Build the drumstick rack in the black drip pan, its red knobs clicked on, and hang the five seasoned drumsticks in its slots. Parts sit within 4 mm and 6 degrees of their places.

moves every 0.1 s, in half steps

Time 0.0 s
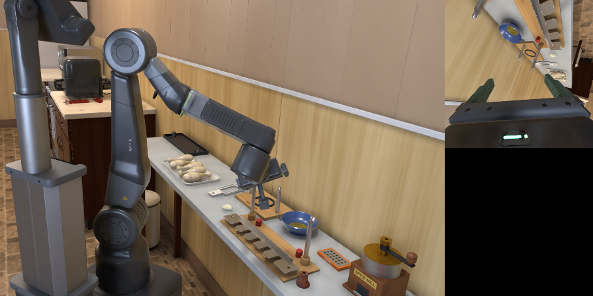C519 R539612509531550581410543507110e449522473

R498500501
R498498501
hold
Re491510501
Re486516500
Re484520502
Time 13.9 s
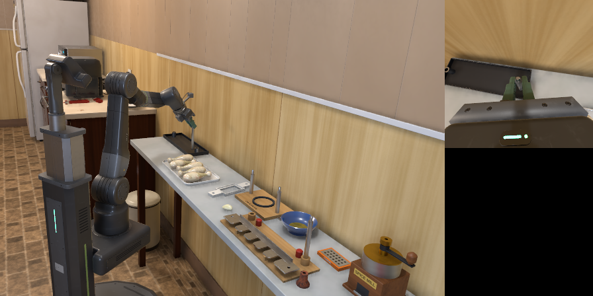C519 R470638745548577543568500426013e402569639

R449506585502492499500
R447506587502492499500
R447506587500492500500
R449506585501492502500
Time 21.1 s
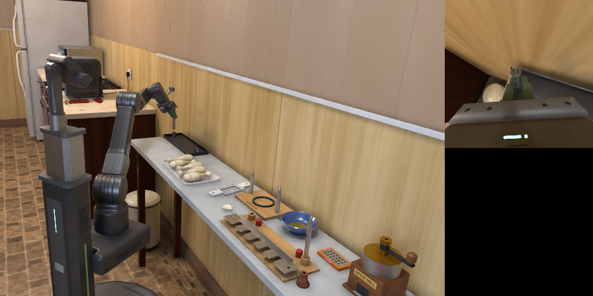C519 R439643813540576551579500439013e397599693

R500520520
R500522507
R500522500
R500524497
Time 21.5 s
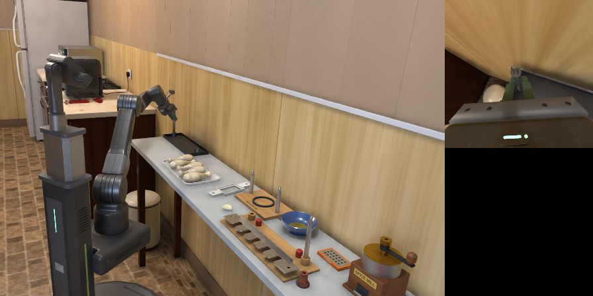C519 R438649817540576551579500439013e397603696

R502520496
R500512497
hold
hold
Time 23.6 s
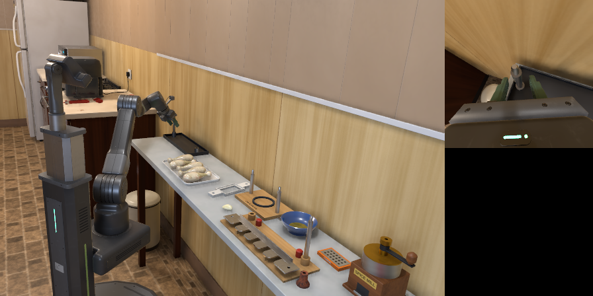C519 R438656816540576551579500439045e397602696

R478470467
R475470463
R478474467
R484482475
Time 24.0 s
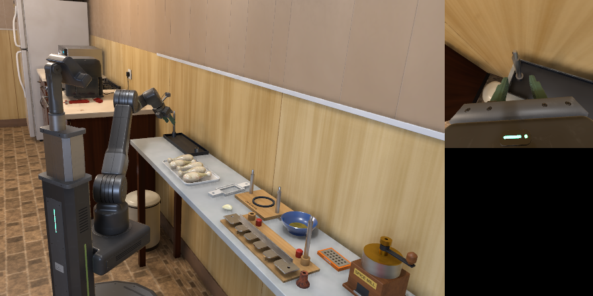C519 R433650809540576551579500439045e395595689

R493490488
hold
R500498497
hold
hold
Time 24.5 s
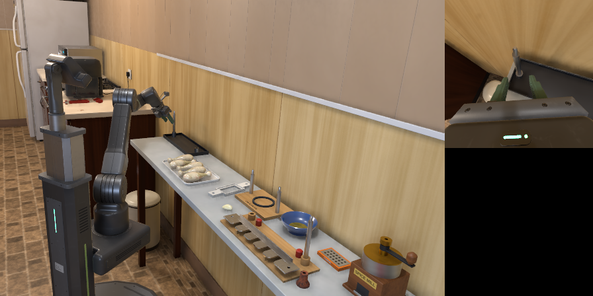C519 R432649808540576551579500439045e394594688

hold
B497497500
B489487500
B479476500
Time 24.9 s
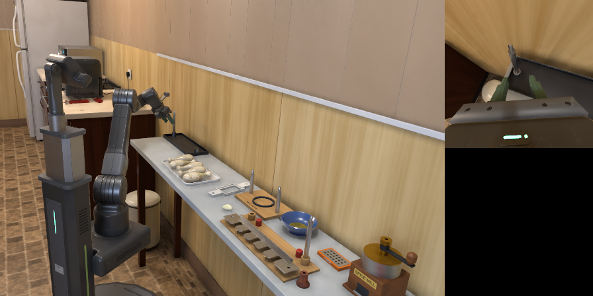C519 R433650804540576551579500439045e395594685

B472469500
B472470500
B479477500
B491490500
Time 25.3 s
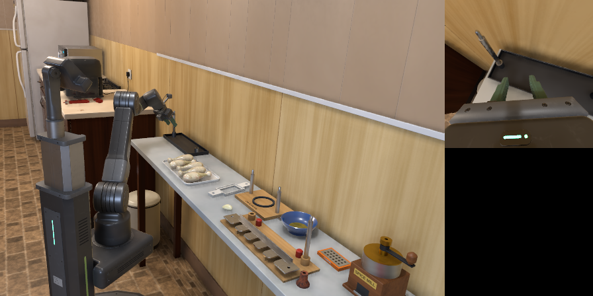C519 R438649787540576551579500439045e400594669

hold
hold
hold
hold
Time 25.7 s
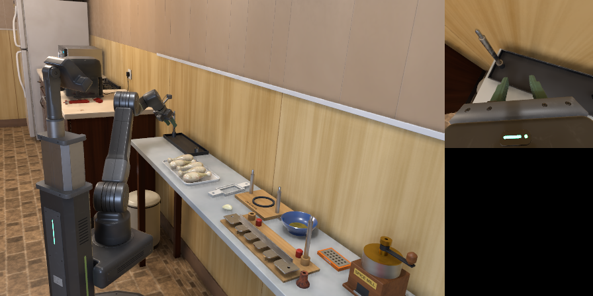C519 R438650789540576551579500439045e400594669

hold
hold
R509496476500502500515
R519496448500504500500
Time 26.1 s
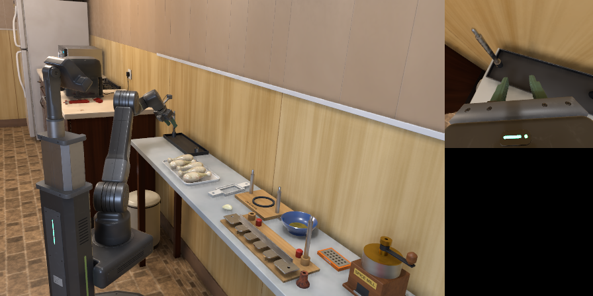C519 R439649785540576551578500438045e401592667

R530494423500506500500
R535494407500508500500
R538494400500508500500
R539494399500508500500
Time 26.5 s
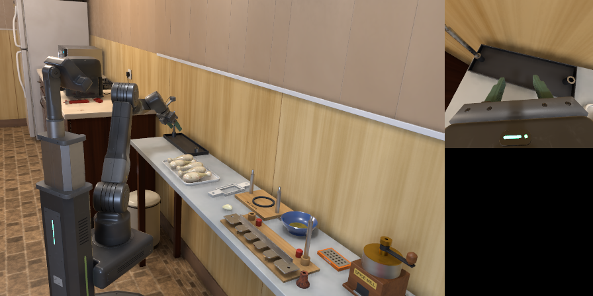C519 R447648765543576549575500434060e403582652

R541496397500508500500
R540494396500508500500
R538494397500510500500
R538494397500510500500
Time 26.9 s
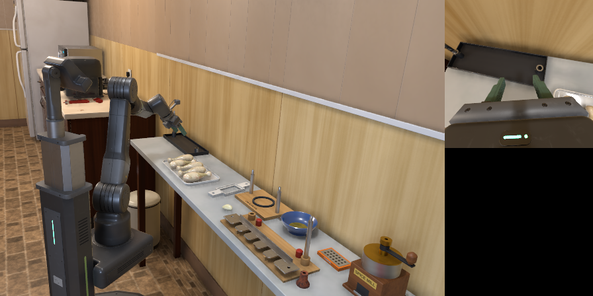C519 R456648742546576546570500429060e405573635

R538496397498508501500
R538496397498508501500
R539494399499510498500
R539494399499510498500
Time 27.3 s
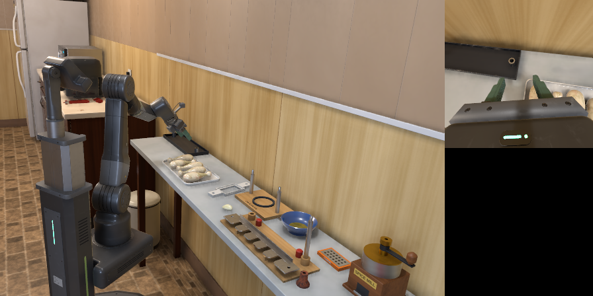C519 R464647720549576543565500424060e405568618

R538496397500508500500
R538496397500508500500
R539494399500510500500
R538496400500510500500
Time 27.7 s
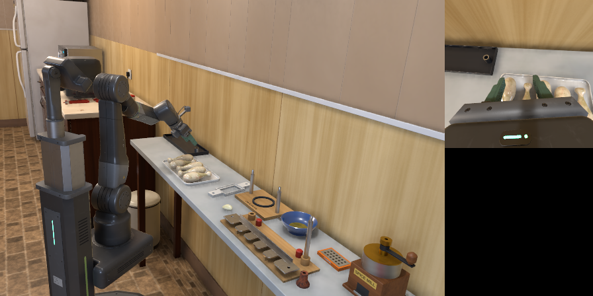C519 R473646697552576540560501420060e402566602

R538496400499508498500
R538496397497508500500
R538496397498510501500
R538494400500510500500
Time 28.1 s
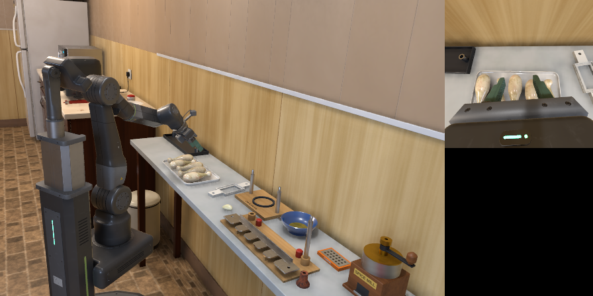C519 R482645674554576536555501417060e397566589

R538494400499508498500
R539496399499508498500
R540496400500510500500
R540496400498510501500
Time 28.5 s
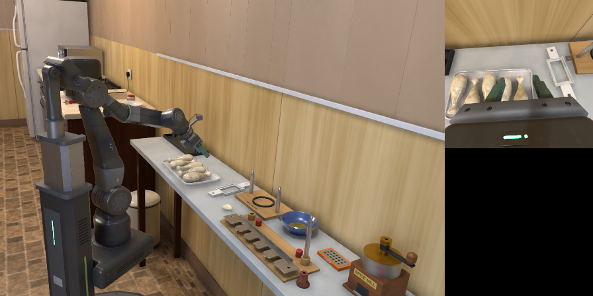C519 R490644652556576533550501413060e388568582

R539496399497510500500
R539494399499510498500
R539494399500508500500
R540496400498508501500
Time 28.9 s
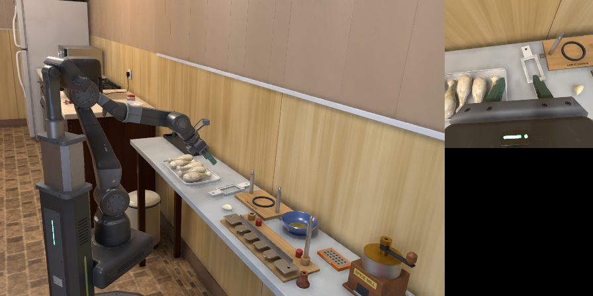C519 R498643629558576530545501411060e381568585

R540496400497510500500
R541496397497510500500
R541496397500510500500
R542496399500510500500
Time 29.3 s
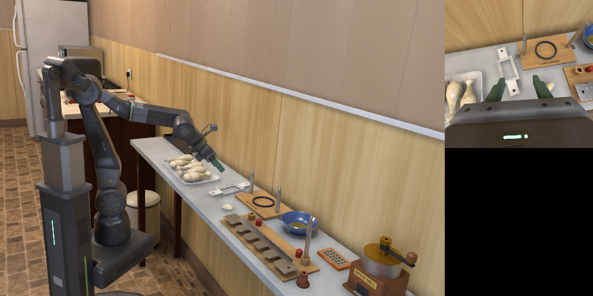C519 R507643606560576526538501408060e383568593

R542496399497508500500
R539496399498508501500
R539498399500510500500
R539498399500510500500
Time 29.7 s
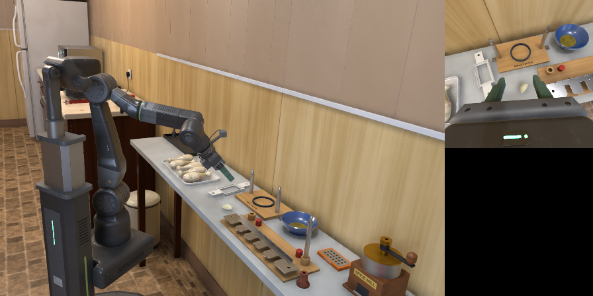C519 R516642584562576522532501405060e394566597

R538496400498508501500
R538496400497508500500
R538496400499510498500
R538496400500510500500
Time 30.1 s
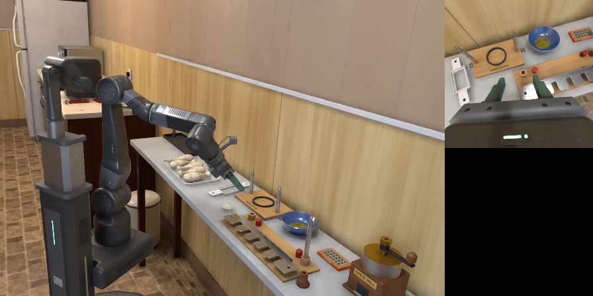C519 R524641561563576518526501404060e408566594

R538496400500508500500
R536496401499508498500
R536494401499510498500
R536494401499510498500
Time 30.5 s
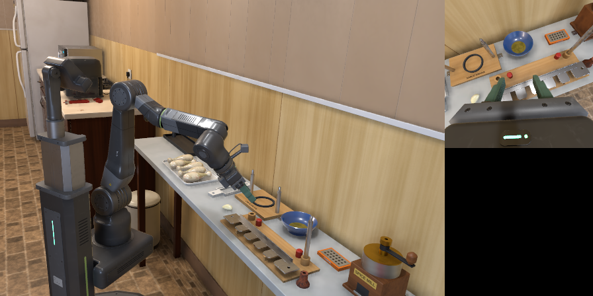C519 R533640538564576514520501402060e422569585

R537496403500510500500
R537496403500508500500
R538496400499508498500
R536494401499510498500
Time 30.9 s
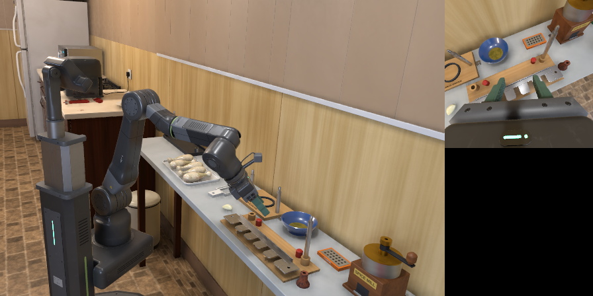C519 R542640515565575509514501401060e435574574

R534494405500510500500
R533494411500508500500
R528496430497506500500
R517498452
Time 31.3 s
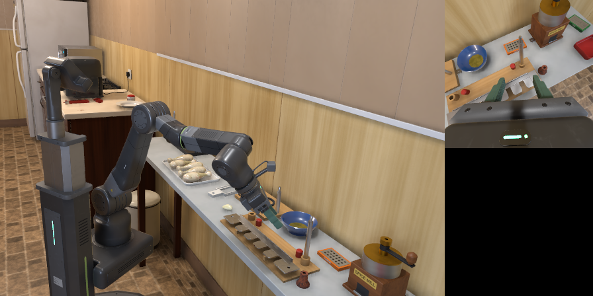C519 R548639497565576506509500400060e445582562

R509496478499502498500
R501498494
hold
hold
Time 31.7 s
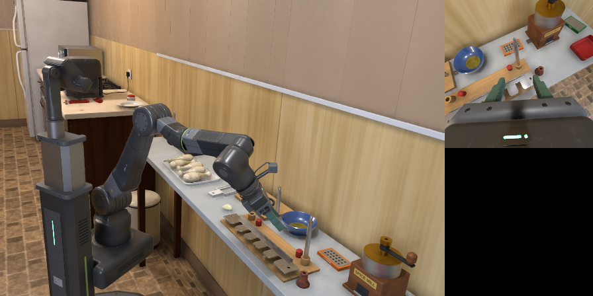C519 R549639495565576505508500400060e447583560

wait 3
R499498506
R499498508
R498498507
R498500504
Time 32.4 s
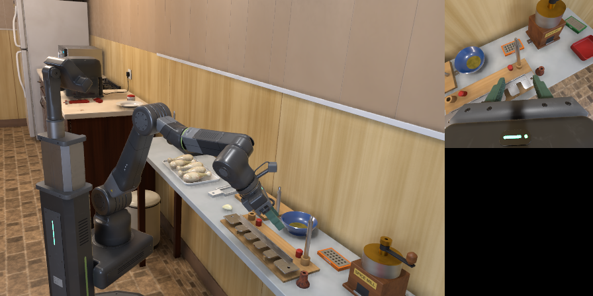C519 R549639496565576505508500400060e446583561

hold
hold
R521510504500500500485
R545522507
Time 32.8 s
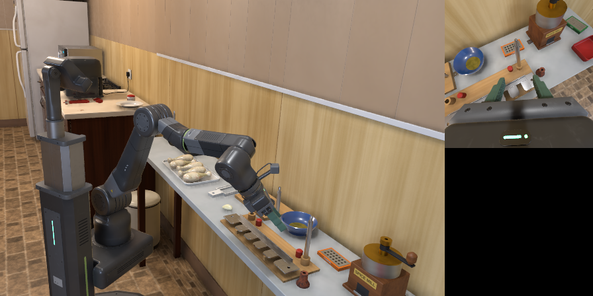C519 R552641496565576505508500400058e448584560

R568534507
R578542507500500500493
R573548508
R563546508
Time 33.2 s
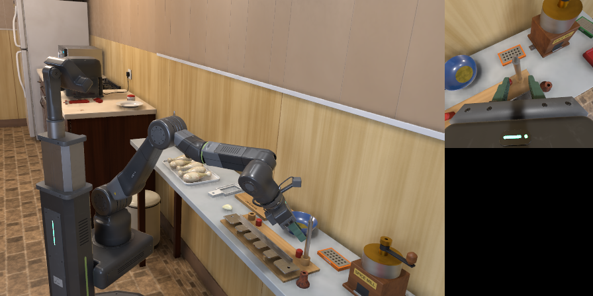C519 R568651497565576506508501400040e460593557

R548540507
R531534505
R514518502
hold
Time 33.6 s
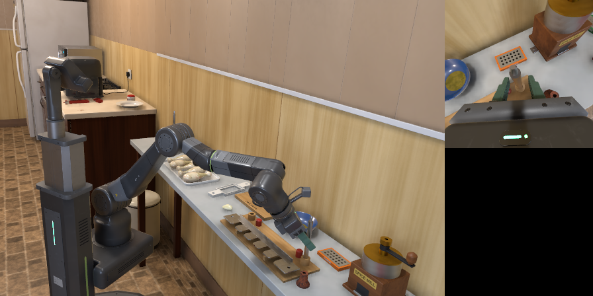C519 R574657498565576506508501400040e466598556

hold
R500498503499500498460
R500498503
R500498503500500500500
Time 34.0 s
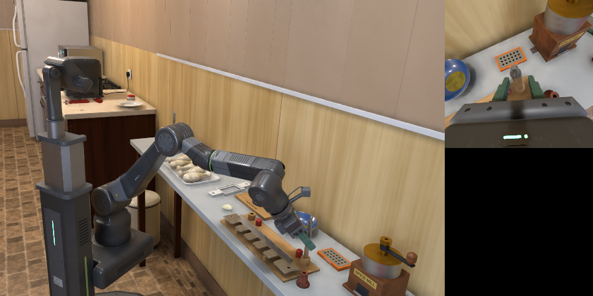C519 R574657498566575505508500400034e466598556

hold
hold
hold
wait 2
R498474501
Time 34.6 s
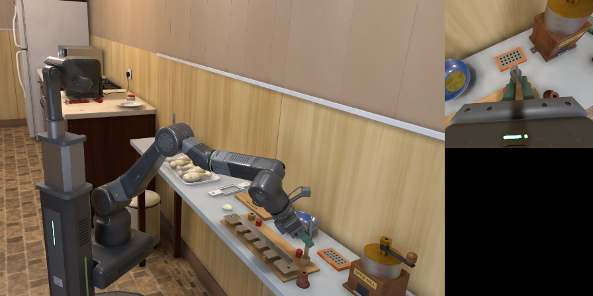C519 R574657498565575505508500400013e466598556

R496448505
R490430517
R485430536500498500500
R473450565500494500500
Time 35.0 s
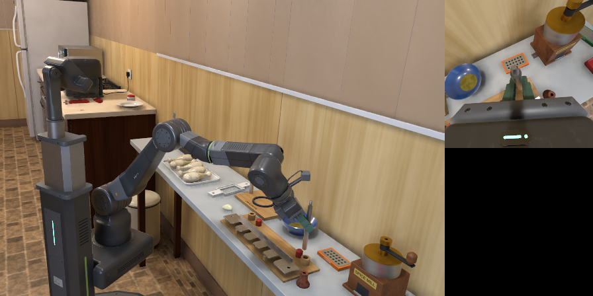C519 R573643502565575506508500400013e463594559

R462480590500490500500
R459494603500490500500
R458498604500490500500
R458500601500490500500
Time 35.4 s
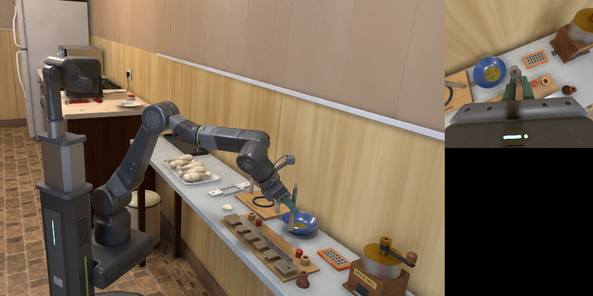C519 R564641523565575510516500401013e451582571

R458500601501490502500
R456500602501490502500
R456498602500490500500
R456498602500490500500
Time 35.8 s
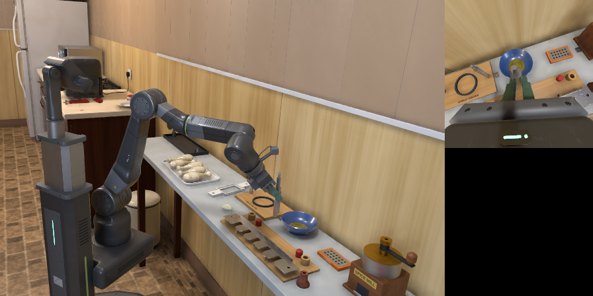C519 R555641545564575515523500403013e438574582

R458498601500490500500
R458498601500490500500
R458500601501490502500
R456500602501488502500
